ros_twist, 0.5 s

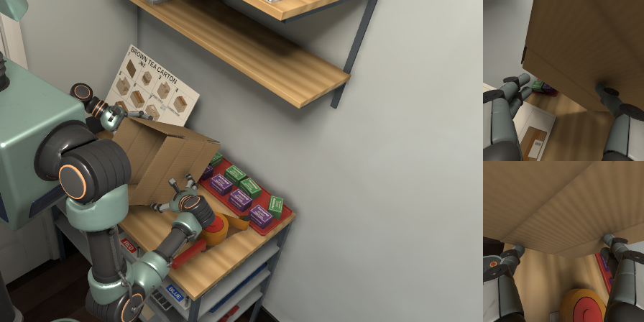R 457 -131 157, 45 71 -54, 89 -28 37, 121, tips 0 -70 145, 12 67 147, -12 68 147. L 551 75 205, 32 -85 -42, -89 -13 -43, 100, tips 0 59 145, 12 -58 146, -12 -58 146. Base. Camera -311 -688 1178, 68 31 -67, 53 -83 16

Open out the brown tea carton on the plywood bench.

right_twist: {linear: {x: -0.024, y: -0.003, z: 0.024}, angular: {x: 0.37, y: 0.58, z: 0.06}}
right_gripper: {position: 0.120}
right_thumb: {thumb_x: 0.000, thumb_y: 0.003, thumb_z: -0.001}
right_index: {index_x: 0.000, index_y: 0.000, index_z: 0.000}
right_middle: {middle_x: 0.000, middle_y: 0.000, middle_z: 0.000}
left_twist: {linear: {x: -0.011, y: -0.009, z: 0.023}, angular: {x: -0.05, y: 0.00, z: -0.02}}
left_gripper: {position: 0.100}
left_thumb: {thumb_x: 0.000, thumb_y: 0.000, thumb_z: 0.000}
left_index: {index_x: 0.000, index_y: 0.000, index_z: 0.000}
left_middle: {middle_x: 0.000, middle_y: 0.000, middle_z: 0.000}
cmd_vel: {linear: {x: 0.000, y: 0.000}, angular: {z: 0.000}}
